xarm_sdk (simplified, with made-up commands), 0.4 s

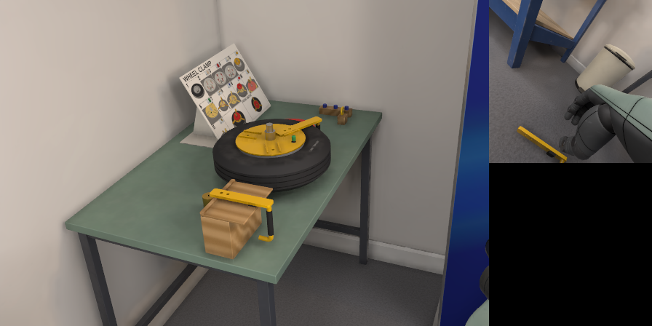R 622 303 166, 7 2 -100, 98 18 7, 34, tips 19 29 149, 31 83 150, 8 83 149, -13 48 80. Base. Camera 210 1088 1647, 37 -80 -47, -92 -38 -8
arm.set_servo_cartesian([622.0, 303.4, 166.4, 175.8, -0.3, 100.4])
arm.set_gripper_position(253)
arm.move_thumb(19.0, 29.3, 148.5)
arm.move_index(30.8, 82.7, 150.4)
arm.move_middle(8.0, 82.9, 149.4)
arm.move_ring(-13.3, 48.3, 79.7)
base.move(0.0, 0.0, 0.0)

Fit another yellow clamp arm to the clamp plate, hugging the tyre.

arm.set_servo_cartesian([621.8, 303.3, 154.0, 175.8, -0.3, 100.4])
arm.set_gripper_position(254)
arm.move_thumb(18.7, 28.8, 148.0)
arm.move_ring(-13.3, 48.3, 79.4)
base.move(-0.1, 0.0, 0.0)
